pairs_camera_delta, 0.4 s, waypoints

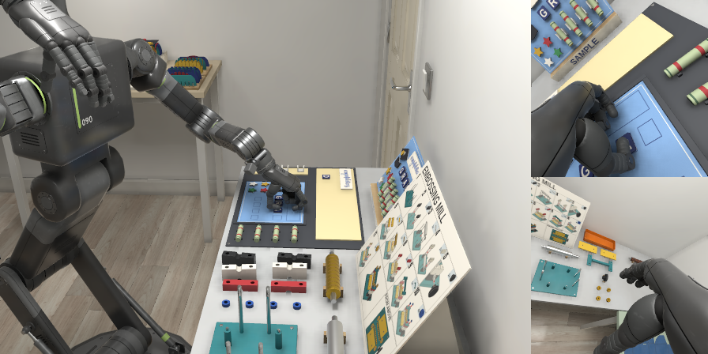R -288 -132 900, 2 90 44, 89 18 -41, 96, tips 15 -12 123, 21 106 124, 4 106 125, -13 107 122, -28 104 102. L 58 96 1669, 2 90 44, -99 -3 10, 18, tips 17 -24 106, 17 -70 107, 6 -43 74, -10 -40 66, -22 -39 60. Base. Camera 818, -2 -90 -44

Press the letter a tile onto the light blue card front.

R: position x=-1 y=+0 z=+0 | L: position x=-1 y=+4 z=+2 rotation rx=+0.0 ry=+0.0 rz=+0.0 grip=-1 thumb thumb_x=+1 thumb_y=+0 thumb_z=+1 index index_x=+0 index_y=-1 index_z=+0 middle middle_x=+0 middle_y=+0 middle_z=+0 ring ring_x=+0 ring_y=+0 ring_z=+0 little little_x=+0 little_y=+0 little_z=+0 | base forward=+0 left=+0 turn_left=+0.0
